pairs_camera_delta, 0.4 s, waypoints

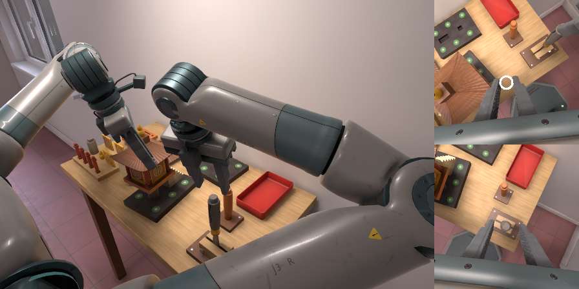R -11 88 611, 17 65 74, 91 19 -37, 53. L -173 42 701, 34 72 60, 37 48 -79, 26. Camera 660, -4 -85 -53

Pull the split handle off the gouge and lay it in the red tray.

R: position x=+2 y=+42 z=+26 rotation rx=-0.1 ry=-0.4 rz=-0.2 grip=-8 | L: position x=+0 y=+0 z=+0 grip=-26
